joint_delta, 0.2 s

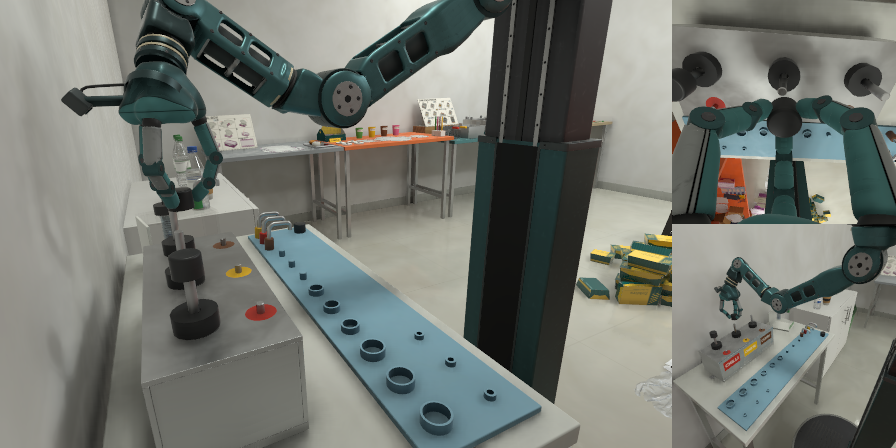R joints 0 52 72 36 -101 131, 640 65 261, 0 0 -100, -44 -90 0, 27, tips 0 -21 152, 19 11 152, -20 11 152. Torso joints 698. Base. Camera 661 612 376, -40 -86 -31, -90 43 -4

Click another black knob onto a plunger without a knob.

R500500496499503498485t500516492i479488488m521487488 B500500500
